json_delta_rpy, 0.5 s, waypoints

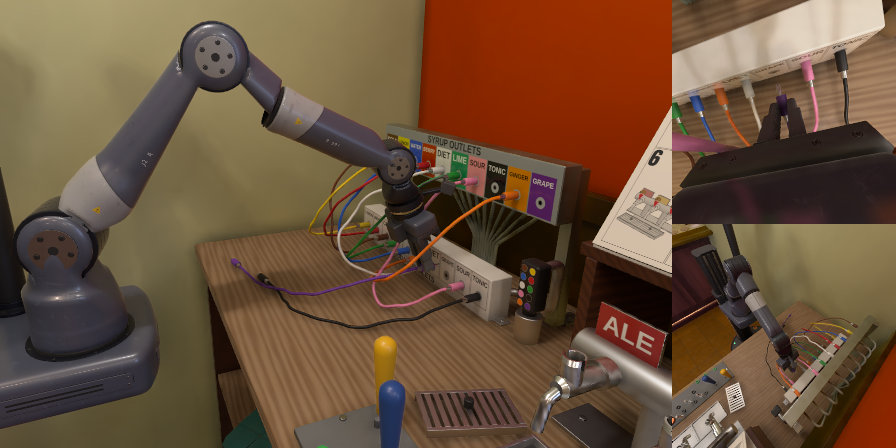R 676 -92 960, 37 0 -93, 0 -100 0, 13. Base. Camera 164 -813 1335, 38 86 -32, 91 -41 0

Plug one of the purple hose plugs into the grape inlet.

{"arm": {"position": {"x": 14.0, "y": 5.8, "z": -28.3}, "rotation": {"roll": 0.1, "pitch": 0.0, "yaw": -1.1}, "grip": 0.00}, "base": {"forward": 0.0, "left": -0.1, "turn_left": 0.0}}
